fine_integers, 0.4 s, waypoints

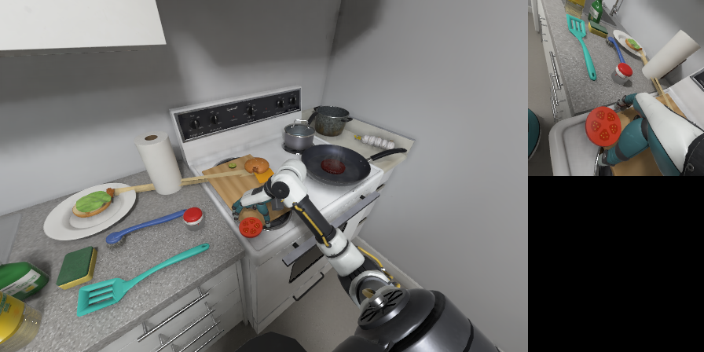R 436 -246 40, -5 6 -100, 72 69 1, 92, tips 15 -7 124, 24 98 125, 7 103 125, -10 40 66, -22 39 60. Base. Head -33 37. Camera 80 -52 552, 65 -43 -63, -54 -84 2
43591,-24592,3952,-12084,-28242,-603,9218,1487,-654,12425,2421,9829,12531,655,10299,12490,-975,4014,6580,-2173,3888,6001,0,0,0,-5758,6456

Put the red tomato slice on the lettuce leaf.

42471,-23567,3879,-11092,-28703,-573,8873,1498,-560,12476,2405,9720,12552,653,9841,12518,-977,4016,6564,-2157,3890,6011,-9,-12,-2,-5756,6455
